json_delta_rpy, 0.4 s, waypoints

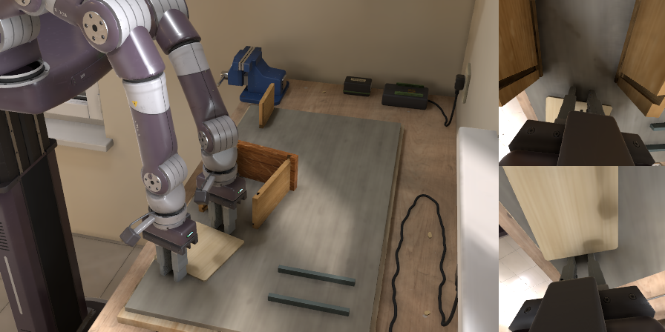R 410 -304 42, 0 -1 -100, 96 -30 1, 24. L 460 -141 42, 1 2 -100, 96 -30 0, 24. Base. Camera 798 -1126 846, -23 81 -53, 96 27 -1

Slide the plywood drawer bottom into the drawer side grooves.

{"right": {"position": {"x": 5.6, "y": 12.4, "z": 8.2}, "rotation": {"roll": 0.7, "pitch": -0.3, "yaw": 1.6}}, "left": {"position": {"x": -1.0, "y": 6.7, "z": 10.4}, "rotation": {"roll": -0.5, "pitch": 0.4, "yaw": 1.5}}, "base": {"forward": 0.0, "left": 0.1, "turn_left": 0.0}}
